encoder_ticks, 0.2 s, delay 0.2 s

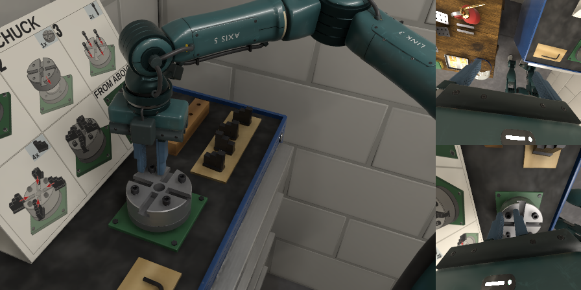R joints 102 35 -103 85 -79 85 -57, 525 -183 78, 0 0 -100, -97 -26 0, 22. L joints -32 138 50 92 130 -95 37, 435 259 285, 0 0 -100, 0 -100 0, 110. Torso joints 443. Base. Camera 245 276 552, 27 -73 -63, -92 -38 6
3213,2448,870,3012,1145,3011,1399,22,1688,3618,2622,3095,3523,970,2467,110,443,0,0,2048

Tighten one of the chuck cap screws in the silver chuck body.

3194,2451,896,3014,1129,3025,829,22,1687,3618,2622,3097,3522,971,2467,110,443,0,0,2048
